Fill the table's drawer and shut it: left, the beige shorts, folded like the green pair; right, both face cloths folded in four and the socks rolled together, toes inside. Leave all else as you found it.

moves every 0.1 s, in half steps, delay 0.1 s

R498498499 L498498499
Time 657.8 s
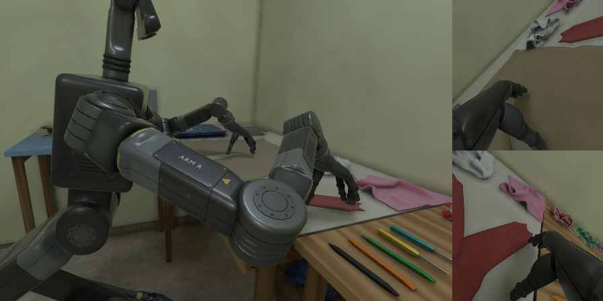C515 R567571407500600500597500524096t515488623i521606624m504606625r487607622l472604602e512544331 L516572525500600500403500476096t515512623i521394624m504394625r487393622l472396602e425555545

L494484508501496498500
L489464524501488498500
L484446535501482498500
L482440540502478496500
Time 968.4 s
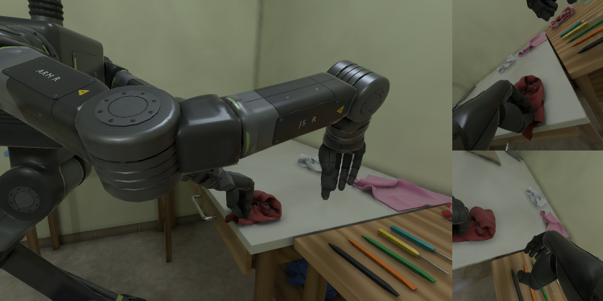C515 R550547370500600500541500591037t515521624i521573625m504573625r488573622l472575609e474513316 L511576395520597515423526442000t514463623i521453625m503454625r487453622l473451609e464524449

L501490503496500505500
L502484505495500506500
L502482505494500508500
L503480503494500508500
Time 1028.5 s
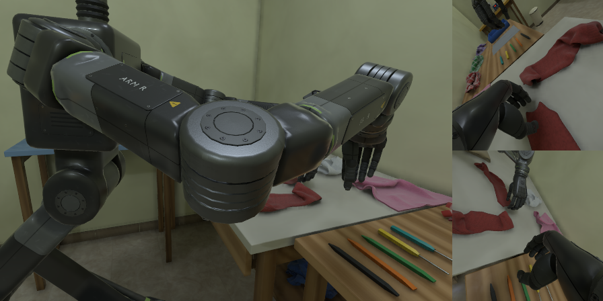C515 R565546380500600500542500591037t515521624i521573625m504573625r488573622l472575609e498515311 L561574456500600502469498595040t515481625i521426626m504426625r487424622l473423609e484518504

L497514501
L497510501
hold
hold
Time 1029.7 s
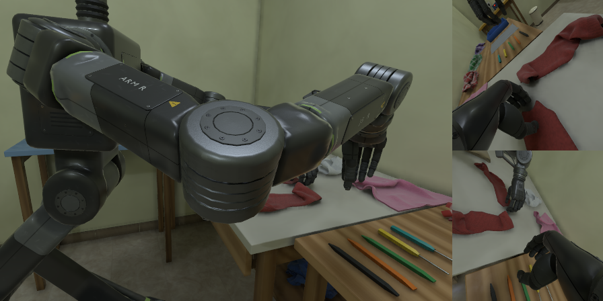C515 R565546380500600500542500591037t515521624i521573625m504573625r488573622l472575609e498515311 L561577456500600502469498595041t515481625i521426626m504426625r487424622l473423609e484520503

Li501500500
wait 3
Lt499499499
hold
Li500499500
hold
hold
Lt500496501i500505500m500505500r500505500l500505500
hold
Lt500496500m500505500r500506500l500505500
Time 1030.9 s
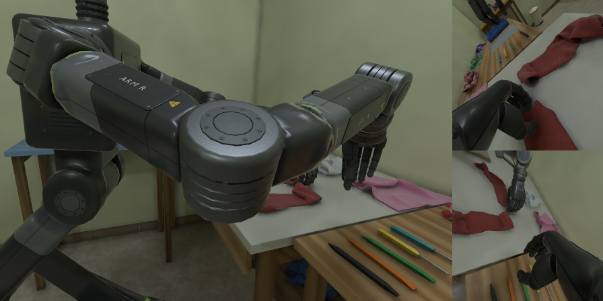C515 R565546380500600500542500591037t515521624i521573625m504573625r488573622l472575609e498515311 L561577456500600502469498595037t515479624i521427625m504428625r487427622l473426609e484521503

Lt500495500i500505500m500505500r500506500l500505500
Lt500495500i500505500m500505500r500506500l500505500
Lt501495500i500505500m500505500r500506500l500505500
Lt501495500i500505500m500505500r500506500l500505500
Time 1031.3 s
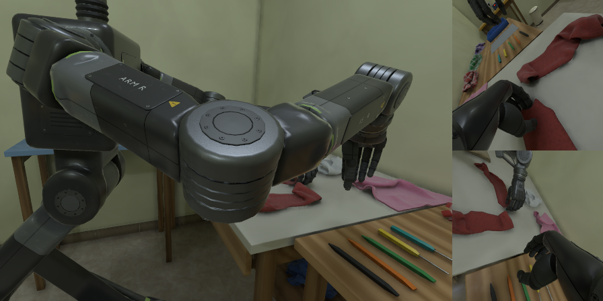C515 R565546380500600500542500591037t515521624i521573625m504573625r488573622l472575609e498515311 L561577456500600502469498595026t514475625i521434625m504435625r487435622l472432609e484520503

Lt501494500i500505500m500505500r500506500l500505500
Lt500494500i500505500m500506500r500506500l500505500
Lt500494500i500505500m500506500r500506500l500505500
L497502501t500494500i500505500m500506500r500506500l500505500
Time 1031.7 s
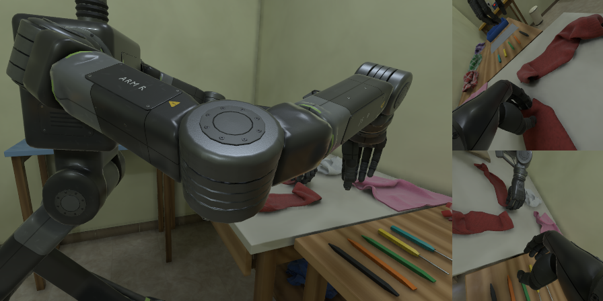C515 R565546380500600500542500591037t515521624i521573625m504573625r488573622l472575609e498515311 L561577456500600502469498595015t515470625i521440626m504441626r487442622l472438609e484520503

L496502505t500493500i500506500m500506500r500506500l500505500
L495502506t501493500i500506500m500506500r500506500l500505500
L495504506t500493500i500506500m500506500r500506499l500505500
L495504506t500492499i500506499m500506499l500505500
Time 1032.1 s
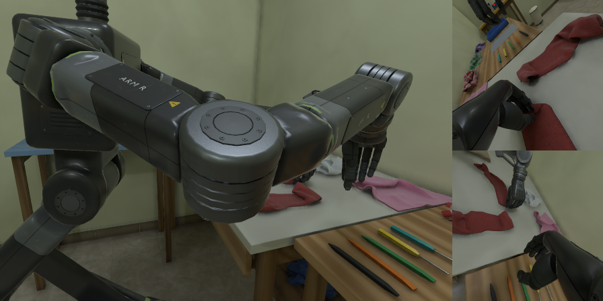C515 R565546380500600500542500591037t515521624i521573625m504573625r488573622l472575609e498515311 L561577457500600502469498595001t515464625i521446626m504449626r487450622l472445609e483520503

L494504508t500491499i500507498l501506500
L494504508t501490497i499506498
L493504510t502478491i498513495m501507496
L493504510t504467484i497519491m502511494
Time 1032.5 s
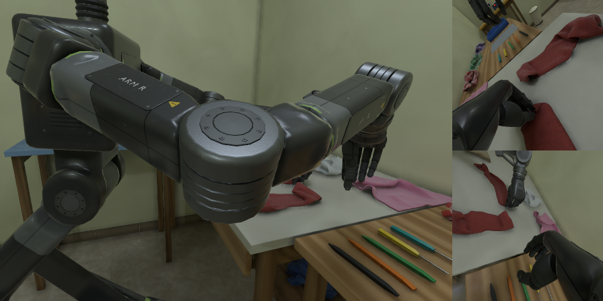C515 R565546379500600500542500591037t515521624i521573625m504573625r488573622l472575609e498515311 L560577458500600502469498595000t515461626i522447626m503450627r487453621l473451609e483520504

L495504511t505464482i497522490m502511494
L494504508
L494504508
L493504510
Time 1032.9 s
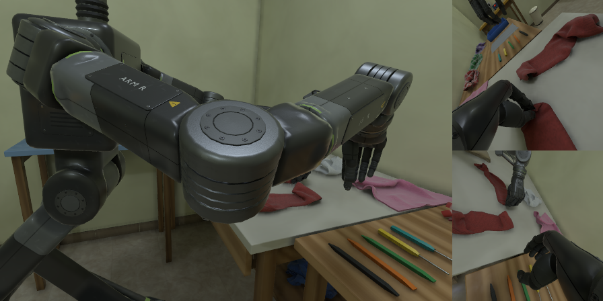C515 R565546380500600500542500591037t515521624i521573625m504573625r488573622l472575609e498515311 L560577459500600502469498595000t516460625i522447626m509450627r487453621l473452609e482521505

L493504510
L494504508
hold
hold
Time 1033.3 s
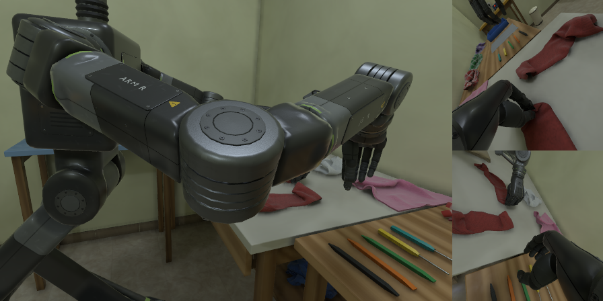C515 R565546380500600500542500591037t515521624i521573625m504573625r488573622l472575609e498515311 L559577460500600502469498595000t516460625i522447626m508450627r487453621l473452609e482521506

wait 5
L496486505498500499500
L494474508496500500500
L493462510494500499500
L493460510494500499500
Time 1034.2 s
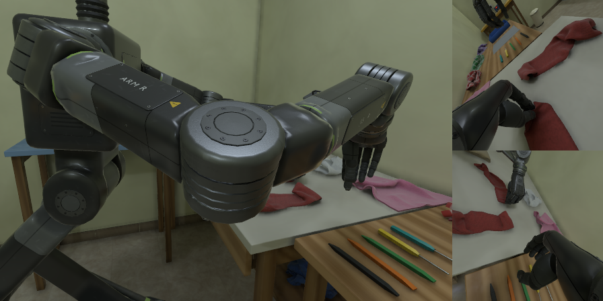C515 R565546380500600500542500591037t515521624i521573625m504573625r488573622l472575609e498515311 L559574462500600500469500595000t516460625i522447626m508450627r487453621l473452609e481520507

L492456512495500498500
L490454513494500499500
L490454513494500499500
L489452515494500499500
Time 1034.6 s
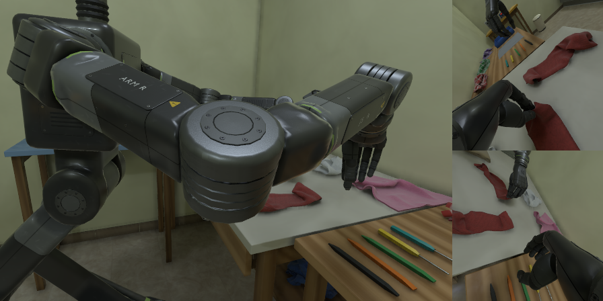C515 R565546380500600500542500591037t515521624i521573625m504573625r488573622l472575609e498515311 L558565464501600496469504595000t516460625i522447626m508450627r487453621l473452609e479518511

L486448516495496498500
L484446521496490498500
L480444524496486498500e474476539
L479442528496486498500
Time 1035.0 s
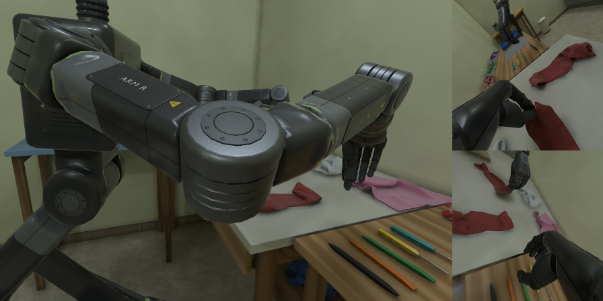C515 R565546380500600500542500591037t515521624i521573625m504573625r488573622l472575609e498515311 L555555467503600493465508593000t516460625i522447626m508450627r487453621l473452609e475515516

L476438533498486499500
L474438534497486501500
L472438533496486500500
L472436533496486498500
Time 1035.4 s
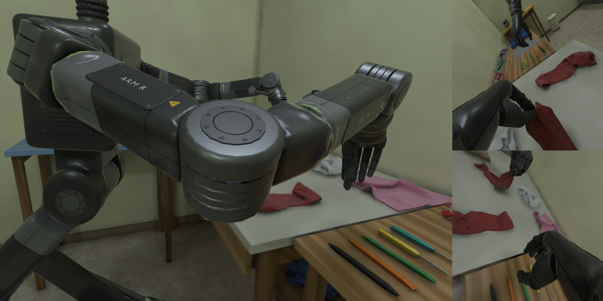C515 R565546380500600500542500591037t515521624i521573625m504573625r488573622l472575609e498515311 L550543474504600491456510589000t516460625i522447626m508450627r487453621l473452609e469510524

L470436532496486498500
L471436531496488498500
L471440526498488499500
L472440523498486499500
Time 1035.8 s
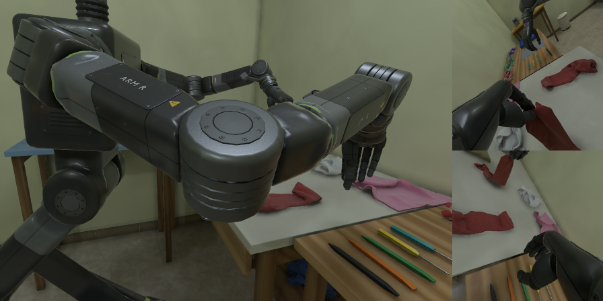C515 R565546380500600500542500591037t515521624i521573625m504573625r488573622l472575609e498515311 L544530481507599489448513584000t516460625i522447626m508450627r487453621l473452609e461506531

L474442519498486499500e473472521
L474442514498486499500
L475442513498486499500
L474444510498484499500
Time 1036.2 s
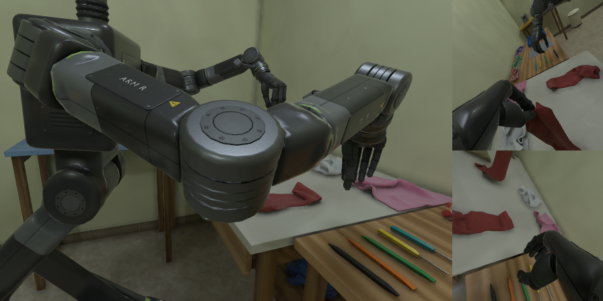C515 R565546380500600500542500591037t515521624i521573625m504573625r488573622l472575609e498515311 L539518484509599489439514578000t516460625i522447626m508450627r487453621l473452609e455500536

L473444512500484500500
L472444509500486500500
L472442509500486500500
L472444509498484499500
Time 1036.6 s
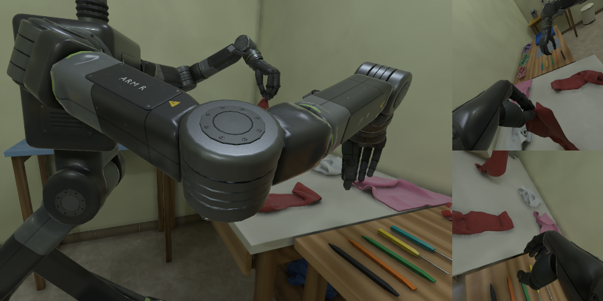C515 R565546380500600500542500591037t515521624i521573625m504573625r488573622l472575609e498515311 L534507487510599489431515571000t516460625i522447626m508450627r487453621l473452609e451496538

L470444508498484499500
L471446506498486499500
L470446504500486500500
L471446502500486500500
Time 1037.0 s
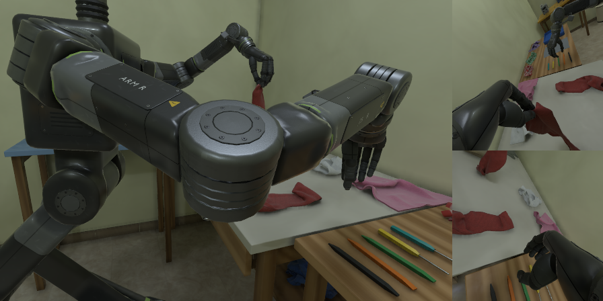C515 R565546380500600500542500591037t515521624i521573625m504573625r488573622l472575609e498515311 L528496489512599489424516563000t516460625i522447626m508450627r487453621l473452609e447493540

L469446501500484500500
L470448499500484500500
L470448498499486497500e490474502
L471450496499486497500
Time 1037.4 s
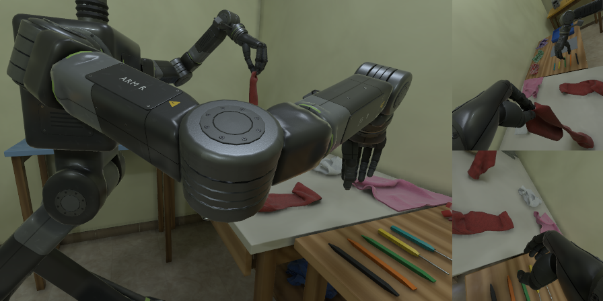C515 R565546380500600500542500591037t515521624i521573625m504573625r488573622l472575609e498515311 L522485489514599491418516554000t516460625i522447626m508450627r487453621l473452609e445489540

L480468495
hold
hold
L500498500
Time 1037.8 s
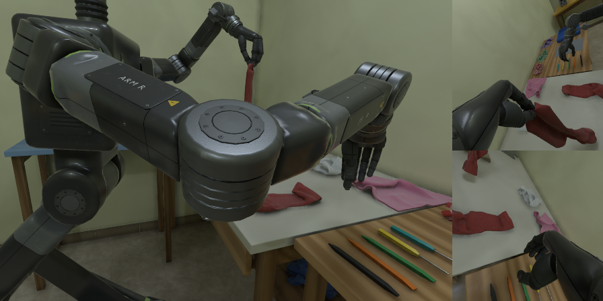C515 R565546380500600500542500591037t515521624i521573625m504573625r488573622l472575609e498515311 L520480489515598491415517550000t516460625i522447626m508450627r487453621l473452609e443486541

hold
hold
hold
hold
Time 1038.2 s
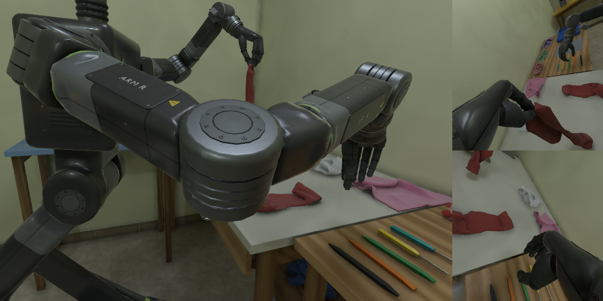C515 R565546380500600500542500591037t515521624i521573625m504573625r488573622l472575609e498515311 L520480489515598491415517550000t516460625i522447626m508450627r487453621l473452609e444486541

hold
hold
hold
L493498515500490500500
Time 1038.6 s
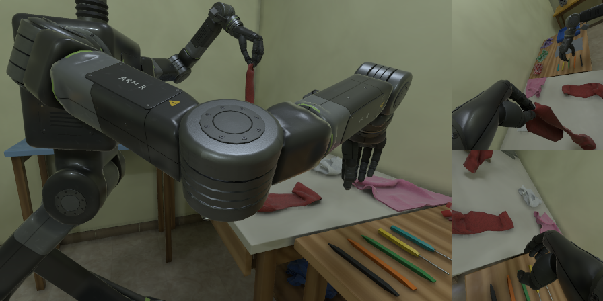C515 R565546380500600500542500591037t515521624i521573625m504573625r488573622l472575609e498515311 L520480489515598491415517550000t516460625i522447626m508450627r487453621l473452609e444486541

L489500528500478500500
L487502534500474500500
L489504530500476500500
L490506526500474500500
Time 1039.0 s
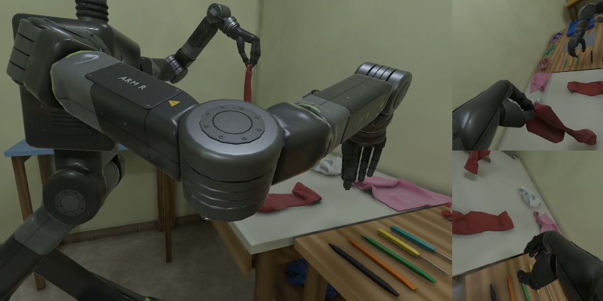C515 R565546380500600500542500591037t515521624i521573625m504573625r488573622l472575609e498515311 L518481494516598493409517538000t516460625i522447626m508450627r487453621l473452609e440486542

L493508521502474501500
L495510515502474501500
L494510513500476500500
L495512511500476500500
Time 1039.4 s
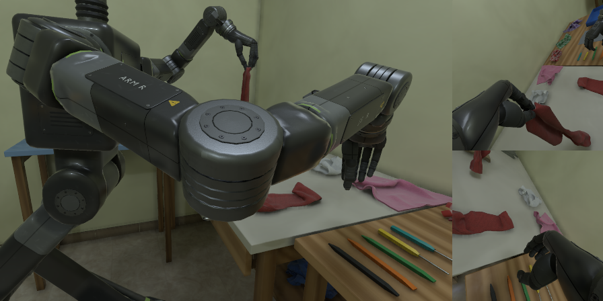C515 R565546380500600500542500591037t515521624i521573625m504573625r488573622l472575609e498515311 L517483499517599496404517520000t516460625i522447626m508450627r487453621l473452609e436486543

L497514507500474500500
L497516503500474500500
L498516499500476500500
L506520496502486501500
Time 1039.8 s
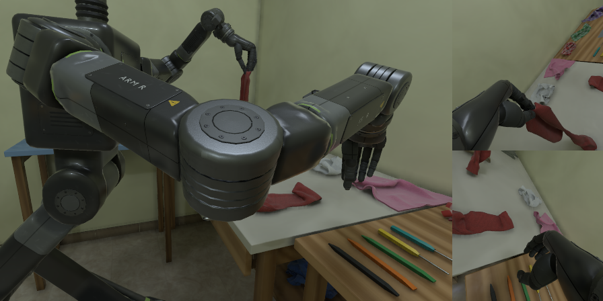C515 R565546380500600500542500591037t515521624i521573625m504573625r488573622l472575609e498515311 L517487501517599499402517503000t516460625i522447626m508450627r487453621l473452609e434487543

L514526493
L523532488
L531536485
L533538484
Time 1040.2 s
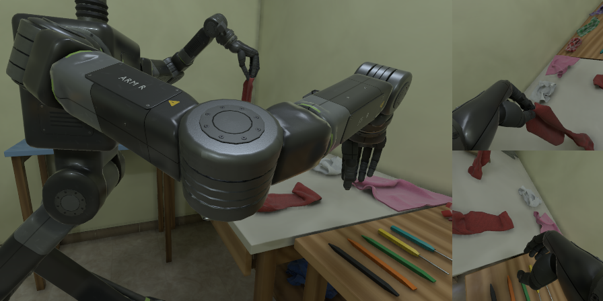C515 R565546380500600500542500591037t515521624i521573625m504573625r488573622l472575609e498515311 L521493500517599500401517499000t516460625i522447626m508450627r487453621l473452609e436488543

L533540484
L531536485501506498500
L527534488500512500500
L525532487500516500500
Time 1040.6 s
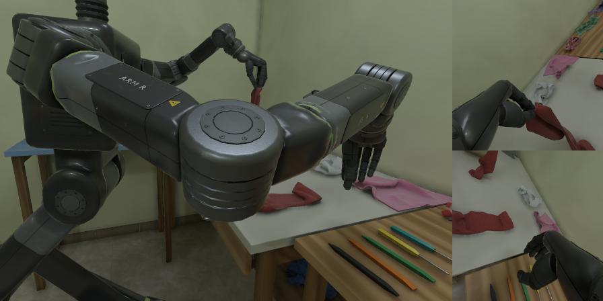C515 R565546380500600500542500591037t515521624i521573625m504573625r488573622l472575609e498515311 L528501497517599500401517502000t516460625i522447626m508450627r487453621l473452609e440491542

L527534488500518500500
L527532488500516500500e507506499
L525534487500516500500
L525530487500516500500
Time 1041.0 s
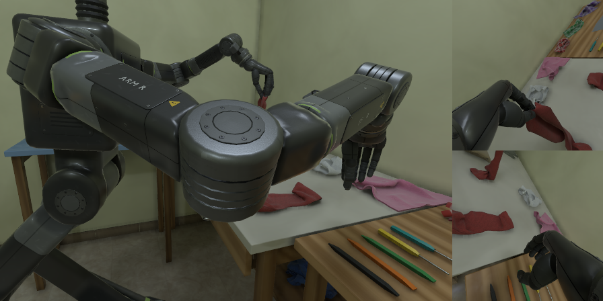C515 R565546380500600500542500591037t515521624i521573625m504573625r488573622l472575609e498515311 L534509495516599498402516513000t516460625i522447626m508450627r487453621l473452609e442493541

L525532487500518500500
L526532490500516500500
L525532489500516500500
L525532487500516500500
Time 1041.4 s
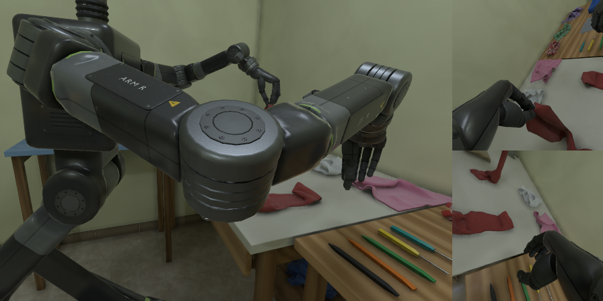C515 R565546380500600500542500591037t515521624i521573625m504573625r488573622l472575609e498515311 L540516493515599496404515525000t516460625i522447626m508450627r487453621l473452609e445495540

L525530489502518501500
L525532489501518503500
L525530489500516500500
L525532487500516500500
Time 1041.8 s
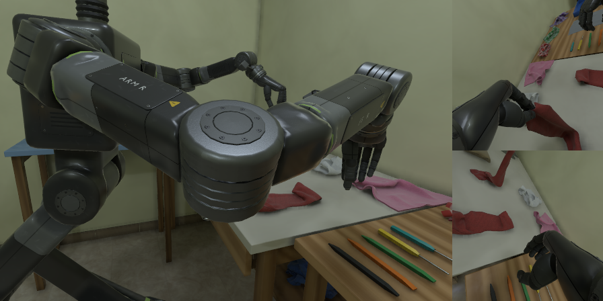C515 R565546380500600500542500591037t515521624i521573625m504573625r488573622l472575609e498515311 L545523490513599495408514537000t517460625i522447627m508450627r487453621l473452609e450498538

L522528490500516500500
L512516492
hold
hold
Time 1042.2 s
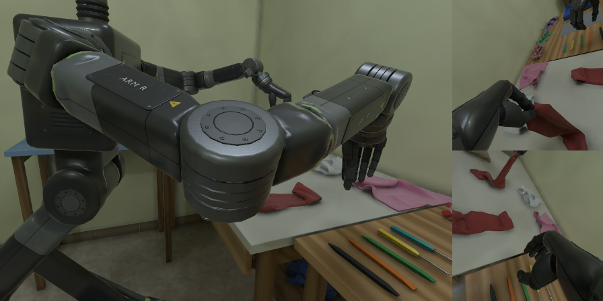C515 R565546380500600500542500591037t515521624i521573625m504573625r488573622l472575609e498515311 L550528489512599494412514545000t517460625i522447627m508450627r487453621l473452609e454501536

hold
L498498499
hold
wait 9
L513496506500506500500
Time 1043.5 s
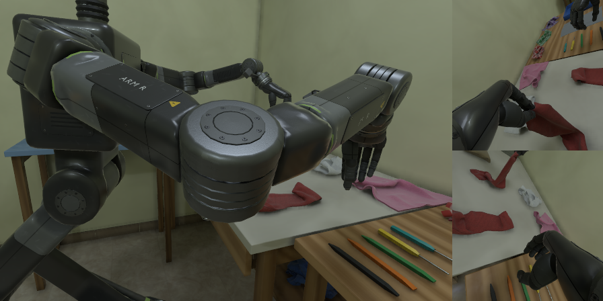C515 R565546380500600500542500591037t515521624i521573625m504573625r488573622l472575609e498515311 L549528489512599494412514545000t517460625i522447627m508450627r487453621l473452609e454501536

L525496512500512500500
L533498515500514500500
L532498512500512500500
L528498511500512500500
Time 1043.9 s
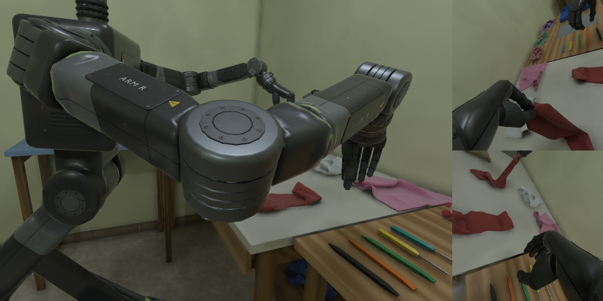C515 R565546380500600500542500591037t515521624i521573625m504573625r488573622l472575609e498515311 L554528491512599493415514551000t517460625i522447627m508450627r487453621l473452609e458501534

L524498509501512498500
L521498507501512498500
L519496506500512500500
L512498503500514500500
